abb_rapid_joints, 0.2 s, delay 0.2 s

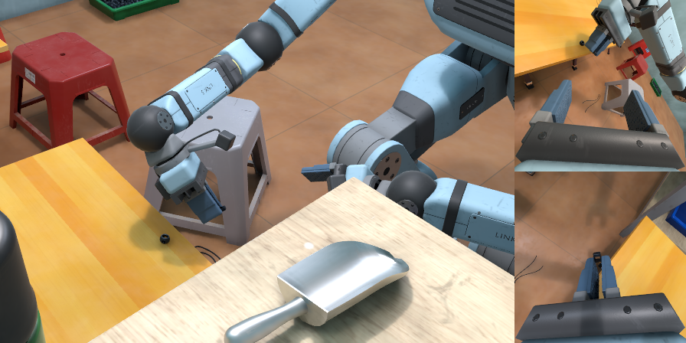R joints 40 20 -33 69 -104 95 -115, 655 -180 83, -23 61 -76, 69 65 32, 9. L joints 50 29 -78 100 52 -21 36, 564 -42 147, 35 -85 -40, -69 -52 50, 79. Torso joints 18. Camera 1239 481 861, -57 -54 -62, -72 69 6
T_ROB_R: MoveAbsJ [39.7,19.8,-32.8,68.9,-104.4,94.6,-115.0], vmax, fine, tool0;
T_ROB_R: g_MoveTo 8.9;
T_ROB_L: MoveAbsJ [50.3,28.8,-78.3,100.4,52.1,-21.4,35.6], vmax, fine, tool0;
T_ROB_L: g_MoveTo 79.3;
Set_torso [18.1];

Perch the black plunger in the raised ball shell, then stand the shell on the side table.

T_ROB_R: MoveAbsJ [28.8,18.7,-23.7,75.5,-89.1,96.5,-93.1], vmax, fine, tool0;
T_ROB_R: g_MoveTo 6.6;
T_ROB_L: MoveAbsJ [41.3,25.5,-78.3,92.3,40.5,14.7,23.3], vmax, fine, tool0;
T_ROB_L: g_MoveTo 73.3;
